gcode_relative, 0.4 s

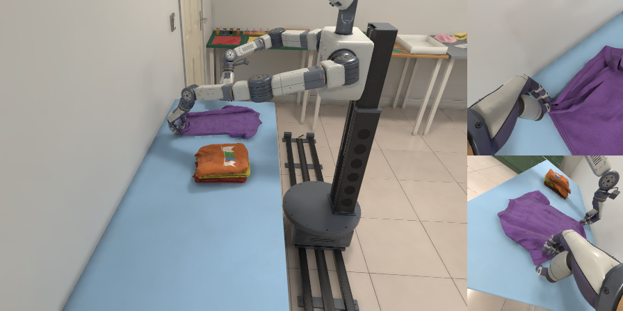R 554 -199 59, -9 4 -99, 10 99 3, 33, tips 15 25 124, 21 72 125, 4 73 125, -12 72 121, -28 74 109. L 777 140 29, -14 -9 -99, -99 5 14, 0, tips 15 -43 122, 22 -56 125, 4 -55 124, -12 -51 122, -28 -53 110. Base. Camera 428 1546 816, 5 -83 -55, -100 -7 1

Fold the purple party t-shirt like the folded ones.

T1 G91 G1 X1.2 Y0.6 Z-22.3 A0.0 B0.8 C2.7 S34.5
T1 M100 (thumb) 0.0 -6.0 0.0
